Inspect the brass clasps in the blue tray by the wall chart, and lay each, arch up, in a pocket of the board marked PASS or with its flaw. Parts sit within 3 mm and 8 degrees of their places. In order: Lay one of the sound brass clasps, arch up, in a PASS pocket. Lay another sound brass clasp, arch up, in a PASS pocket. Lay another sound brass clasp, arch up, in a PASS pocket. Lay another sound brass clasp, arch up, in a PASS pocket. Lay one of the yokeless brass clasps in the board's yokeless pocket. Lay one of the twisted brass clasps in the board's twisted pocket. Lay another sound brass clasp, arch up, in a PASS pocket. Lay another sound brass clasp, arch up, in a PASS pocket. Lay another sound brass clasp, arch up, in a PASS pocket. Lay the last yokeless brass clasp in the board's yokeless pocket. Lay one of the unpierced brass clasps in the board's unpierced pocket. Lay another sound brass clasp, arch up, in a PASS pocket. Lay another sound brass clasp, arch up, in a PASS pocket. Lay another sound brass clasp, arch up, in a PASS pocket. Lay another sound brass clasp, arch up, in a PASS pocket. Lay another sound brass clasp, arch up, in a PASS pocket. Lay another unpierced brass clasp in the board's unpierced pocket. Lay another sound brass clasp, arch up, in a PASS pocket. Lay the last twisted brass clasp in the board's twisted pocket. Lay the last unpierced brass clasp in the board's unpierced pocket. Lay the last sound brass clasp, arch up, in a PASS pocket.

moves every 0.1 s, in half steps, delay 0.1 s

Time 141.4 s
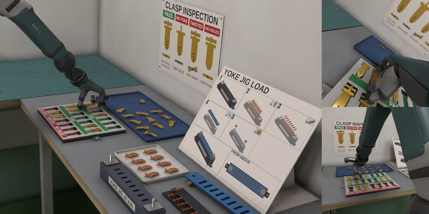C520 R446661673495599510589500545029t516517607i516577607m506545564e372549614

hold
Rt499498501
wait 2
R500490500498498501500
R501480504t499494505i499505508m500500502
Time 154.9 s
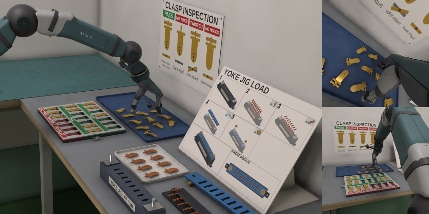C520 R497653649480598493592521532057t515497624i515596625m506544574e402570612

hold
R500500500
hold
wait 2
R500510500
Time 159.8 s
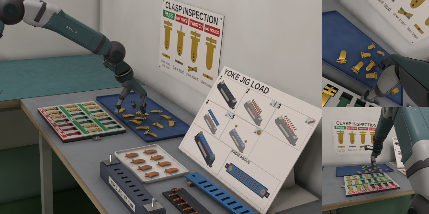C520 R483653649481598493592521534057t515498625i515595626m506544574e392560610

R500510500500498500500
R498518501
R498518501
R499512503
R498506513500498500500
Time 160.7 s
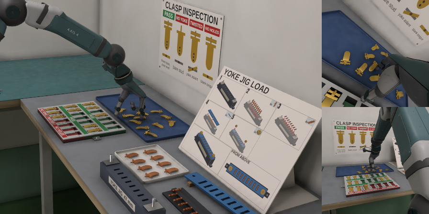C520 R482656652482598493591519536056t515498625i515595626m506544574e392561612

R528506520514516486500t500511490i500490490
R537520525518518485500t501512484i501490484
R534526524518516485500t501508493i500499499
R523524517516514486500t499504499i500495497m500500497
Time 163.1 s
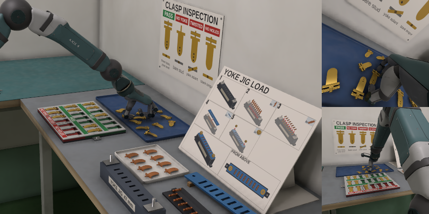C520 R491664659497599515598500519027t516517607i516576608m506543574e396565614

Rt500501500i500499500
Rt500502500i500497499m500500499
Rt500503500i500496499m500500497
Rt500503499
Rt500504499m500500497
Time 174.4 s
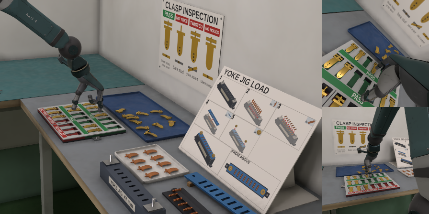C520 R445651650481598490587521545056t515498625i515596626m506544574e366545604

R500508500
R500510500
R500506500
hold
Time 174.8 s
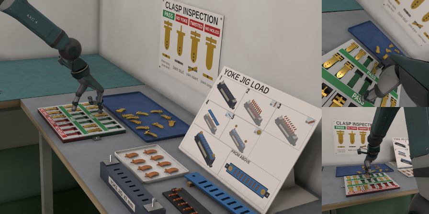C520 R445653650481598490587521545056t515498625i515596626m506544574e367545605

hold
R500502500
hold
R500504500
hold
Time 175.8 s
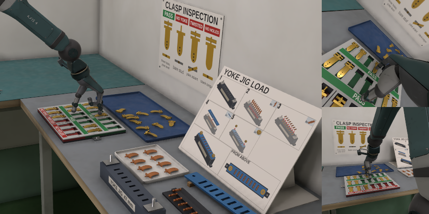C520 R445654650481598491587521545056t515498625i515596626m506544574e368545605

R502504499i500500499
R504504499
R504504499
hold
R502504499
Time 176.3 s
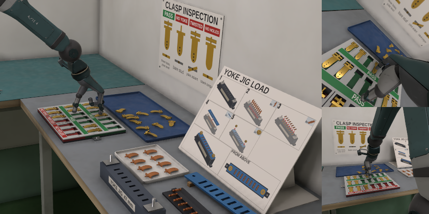C520 R445654650482598491587521545056t515498625i515596625m506544574e368545605

R502504499
R502504499
hold
hold
Ri500501501
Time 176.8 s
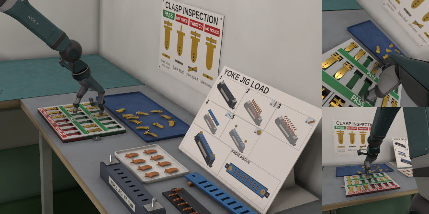C520 R446654650482598491587521545056t515498625i515596625m506544574e368545605

R500498500500500500500
R500494500
R502488499
R507488495i500499500
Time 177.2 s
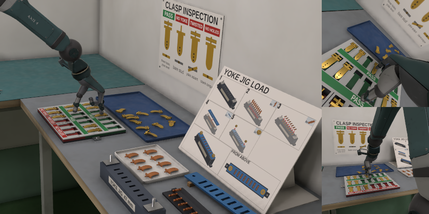C520 R446653650482598491587520545057t515498625i515597626m506544574e368545605

R514494493498502501500
R528498488499506503500
R538498482500508500500
R545498478500508500500
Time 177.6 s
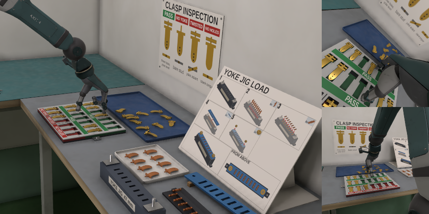C520 R451652648481598491588521542056t515498625i515596626m506544574e370546605

R545498478500508500500
R535498484500506500500
R523498488
R511498494
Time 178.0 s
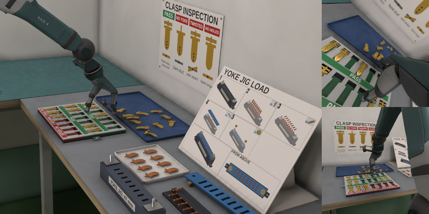C520 R458651645480598492590521538056t515498625i515596626m506544574e374548605

hold
hold
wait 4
R509500497500502500500
R521500495500504500500
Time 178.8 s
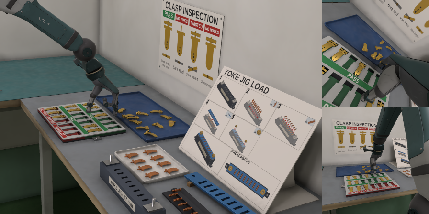C520 R459651644481598491590521538056t515498625i515596626m506544574e375548605

R539500490500506500500
R553500488500506500500
R559502488500506500500
R557506486500506500500
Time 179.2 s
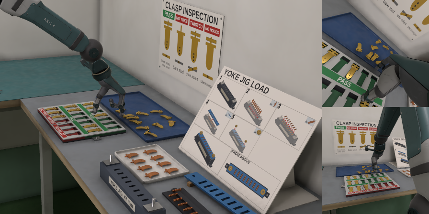C520 R467651642480598492591521535056t515498625i515596626m506544574e381552606

R540510488
R521512495
R508508497501502497500
hold
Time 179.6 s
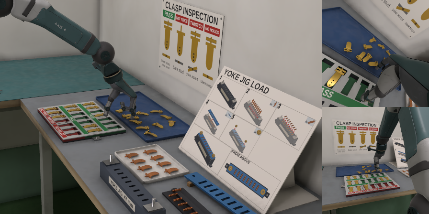C520 R474653641480598493592522532056t515498625i515596626m506544574e386554606

hold
R500500500
hold
hold
R500510500
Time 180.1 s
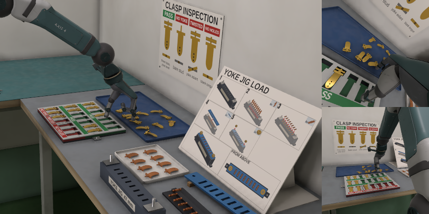C520 R475654641481598493593521532056t515498625i515596626m506544574e386554606

R498518501
R498518501
R503510501
R515504505
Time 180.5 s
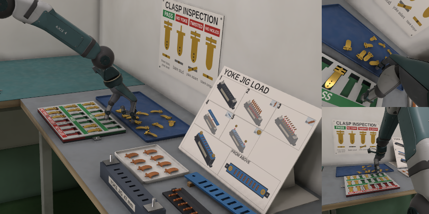C520 R475657641481598493593521532056t515498625i515596626m506544574e387555607

R527502512
R535500515
R535500515500498500500
R533500516
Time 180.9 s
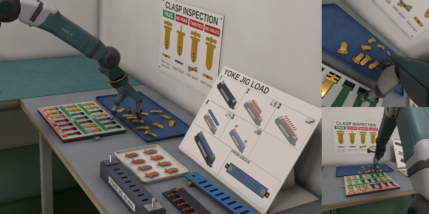C520 R481657643480598493592521532056t515498625i515596626m506544574e392559608

R534500518
R529500517
R522498515500498500500
R512492509499496498500
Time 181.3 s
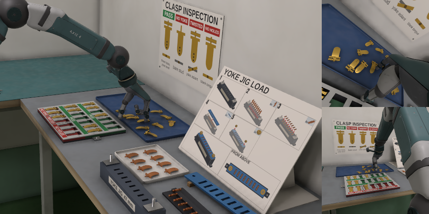C520 R487657647480598493592521533056t515498625i515596626m506544574e396563610

R506488504499494492500t500505500i500496500
R514492510499486485500t500509496i500490492
R525502517496480478500t500511489i500490491
R531518521496476476500t500512483i501489483
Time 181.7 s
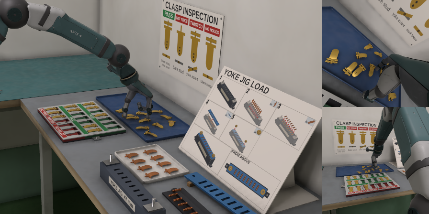C520 R491656649490599490590513541041t516508620i515585620m506544574e396563611

R528526520496478476500t501508494i500498499m500500499
R521524516496482478500t499499499i500499495m500500499
R512518509498488484500t499500498i500499498m500499500
R503508503499494490500t499501497i500497497m500500499
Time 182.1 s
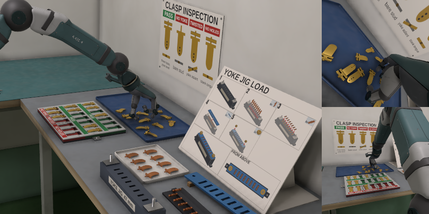C520 R496660652506599487585501553033t515513612i515580612m506543574e397565612

Rt500501496i500498496m500500501
Rt500499501i500499499m500501500
R500498500500500500500t500502501i500497499m500500498
Rt500500501i500501500m500500501
Rt500502499i500498499m500500499
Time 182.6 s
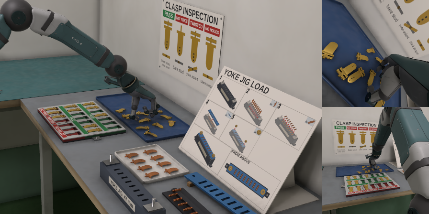C520 R496661652508599487584500553030t515515611i516578609m506543574e397565612

R500500500t500502499i500498499m500500497
hold
Rt501500497i500502499m500500502
hold
R500500500498498501500
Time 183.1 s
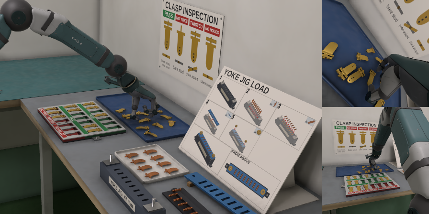C520 R496661652508599487585500553028t516517608i516577608m506543572e397565612

R501504502492488494500t500499499
R501508502486478490500
R501512502488482491500
R500512500
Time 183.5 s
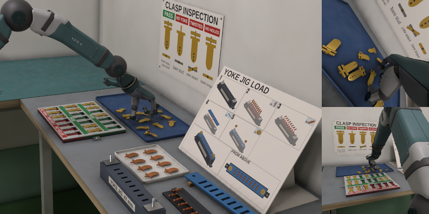C520 R496662652514597482579500562030t516516607i516578608m506544574e397566613

R500512500
R498508501500500500500
hold
R500502500
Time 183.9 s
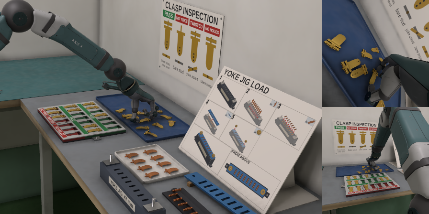C520 R496663652515597482578500563030t516516607i516578608m506544574e398566613

Rt501504500i501495500
Rt501505500
Ri500495500
hold
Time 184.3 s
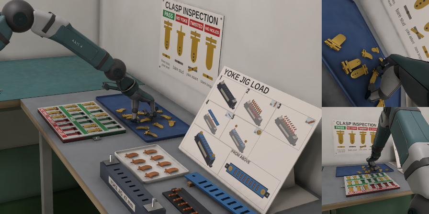C520 R496664652515597482578500563025t517519607i516574608m506544574e398566613

Rt499501499i500498499m500500499
Rt500503499i501496499m500500497
hold
Rm500500497
Rt500504499m500500497
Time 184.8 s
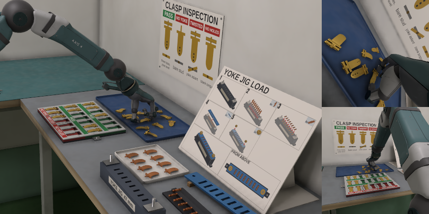C520 R496664652515597482578500563025t516519607i517574607m506544571e398566613

Rm500500497
Rm500500497
R500500500
R499492498m500500497
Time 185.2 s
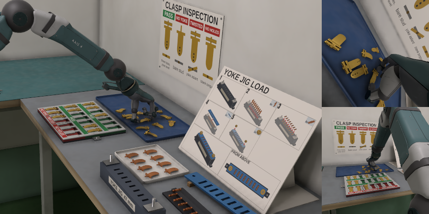C520 R496664652515597482578500563025t516519607i517574608m506544567e398566613

R497480497
R483472487
R463470475500502500500
R440478457500504500500
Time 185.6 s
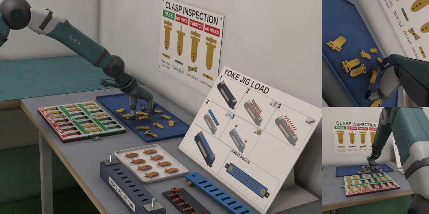C520 R493659650515597481578500562025t516519607i517574608m506544565e394562611

R425488444501506502500
R416494436501508502500
R411498434501508502500
R408500433500508500500
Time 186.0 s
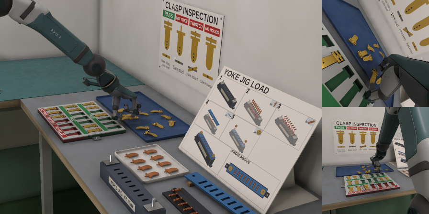C520 R476657637513597482581500558025t516519607i517574608m506544565e381551605

R410500432500508500500
R410498432499508503500
R410498432499510503500
R415500433501510502500
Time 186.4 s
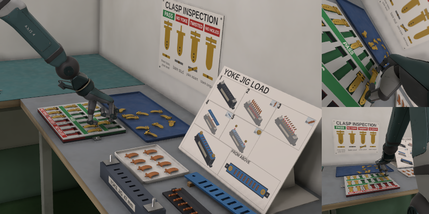C520 R457657624512597481584500553025t516519607i517574608m506544565e367544598

R419500438501510502500
R430502446499510503500
R444504456499508503500
R463508468499506503500
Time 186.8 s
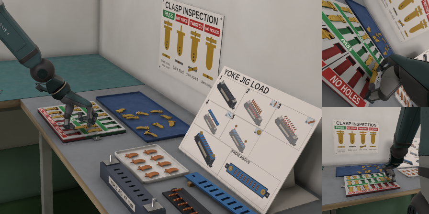C520 R442658613511598481588500548025t516519607i517574608m506544565e354541594

R481512481500504500500
R493508492500502500500
R499504496
hold
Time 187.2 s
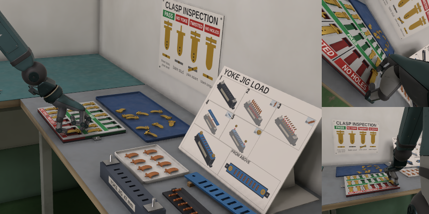C520 R439659611510598480589500546025t516519607i517574608m506544565e353540593

hold
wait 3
R502506499501502502500
R504510499503504501500
R504510499
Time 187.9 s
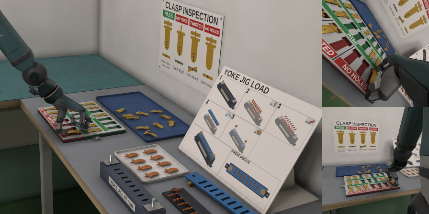C520 R440660610509598481589500545025t516519607i517574608m506544565e355541593

R500506500t501503499i500497499
Rt500501500i500499500
Rt500499500i500501500
R500502500t499497501i500503500
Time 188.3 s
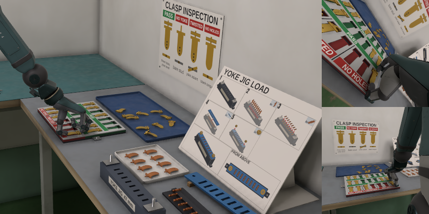C520 R440661610509598481590500544025t517519607i516574608m506544565e355541593

Rt499497501i500504500
hold
hold
hold
hold
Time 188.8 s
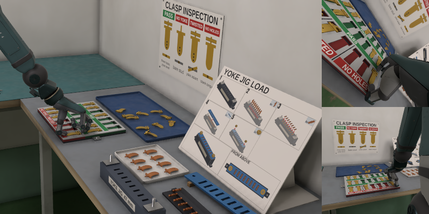C520 R440661610509598481590500545030t515516607i517577607m506544565e355541593

Rt500499500i500501501
Rt499499500
hold
Rt500499500i500502501
Rt501500500
R502492499501502502500
R504480501502504506500t500497505i499508508m500500502
R519464506505508509500t500492513i499516517m500500505
R538456512506510511500t497484516i499513515m500500506
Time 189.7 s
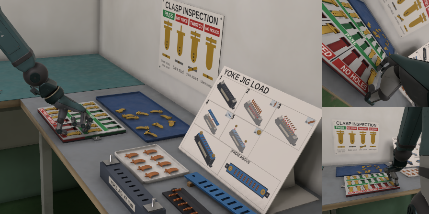C520 R440658611507598482590502543035t516514611i516584614m506544566e353540593

R568466525507510513500t498486511m500500506
R593480535507510513500t503491504i500502502m500500504
R608492540507510513500t502498500i500501500
R610496542507512513500t500499500m500500501
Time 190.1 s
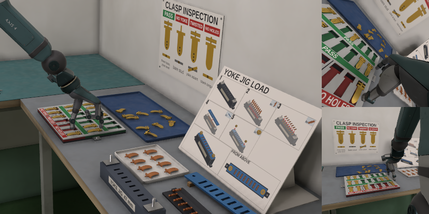C520 R455652616497599487593508536056t516498625i515596626m506544573e366544596

R608496542507512513500m500500501
R603498540506512511500
R589500534506512511500
R571502528506512511500
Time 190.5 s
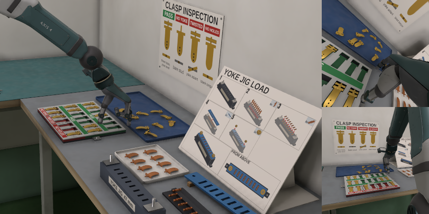C520 R476652625486599492594516529057t515498625i515596625m506544574e385553601

R547508519505510507500
R527514510502508506500
hold
hold
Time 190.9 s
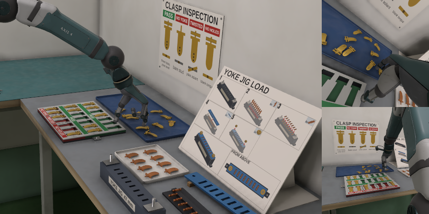C520 R485654628479598495595522523057t515498625i515596625m506544574e392558603

hold
R500500500
hold
hold
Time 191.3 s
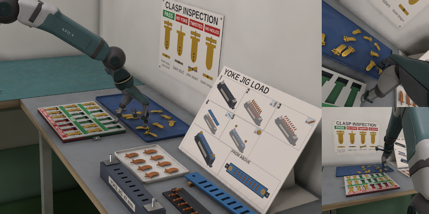C520 R485654628479598495595521523057t515498625i515596625m506544574e392558603

hold
R500508500
R500516500
R501516502
R499510504
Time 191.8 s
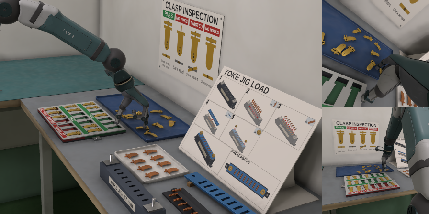C520 R485656628479598495595521523057t515498625i515596625m506544574e393558603

R499504515500498500500
R499502526500496500500
R499500534500494500500
R503500537500494500500
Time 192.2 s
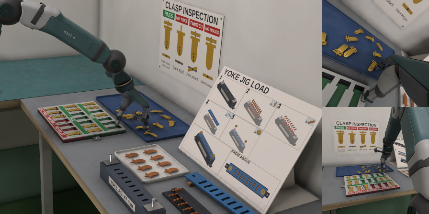C520 R485657632480598495595521524057t515498625i515596625m506544574e393559604

R505500538500494500500
R509500537500494500500
R511500538500494500500
R513498538499494498500
